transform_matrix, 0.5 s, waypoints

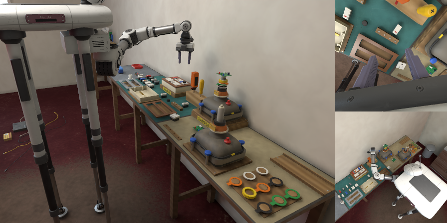R 765 72 1098, -1 -1 -100, 70 -71 0, 52. Base. Camera -53 -1256 1470, 42 80 -43, 89 -46 2
matrix: 0.711 0.703 -0.006 0.765 0.703 -0.711 -0.006 0.072 -0.008 0.000 -1.000 1.098; gripper: 0.052
base: 0.000 0.000 0.000

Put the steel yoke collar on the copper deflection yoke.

base: 0.006 0.095 0.000
